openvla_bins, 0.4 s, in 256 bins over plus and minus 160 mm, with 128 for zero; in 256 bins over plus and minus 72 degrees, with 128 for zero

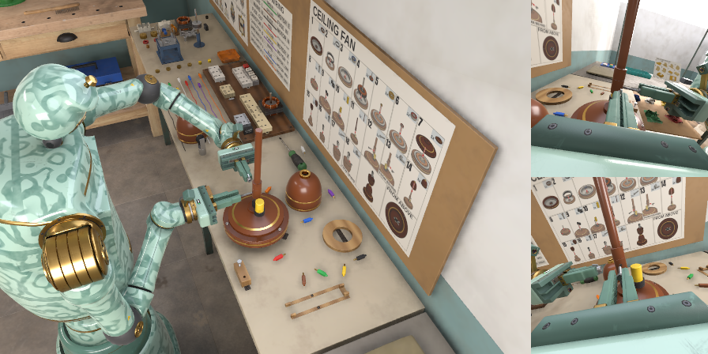R -85 55 1297, 92 -28 27, 38 66 -65, 10. L -54 -1 1359, 36 64 -67, -93 25 -26, 2. Base. Camera 1103, -1 -72 -70

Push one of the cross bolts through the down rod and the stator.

127 126 128 128 128 128 0 128 128 128 128 128 128 0 128 128 128
